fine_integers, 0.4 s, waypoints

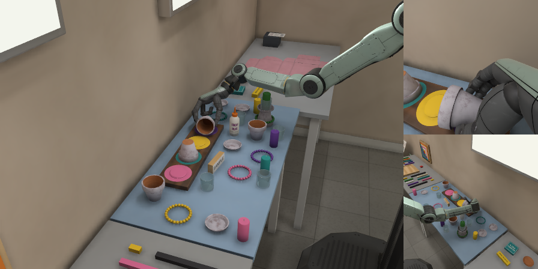R 762 60 889, -16 62 -76, 97 25 0, 53, tips 19 19 148, 31 93 150, 8 89 149, -14 49 75. Base. Camera 151 1353 1699, 38 -77 -52, -90 -44 -1
76206,6038,88937,-15483,-19984,-5617,5255,1928,1907,14848,3069,9259,14998,842,8885,14925,-1353,4854,7539,0,0,0

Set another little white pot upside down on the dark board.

75879,9788,95773,-15392,-23139,-3203,3715,2041,3165,14657,2972,8355,14898,840,8284,14828,-1352,4959,7044,7,0,-2
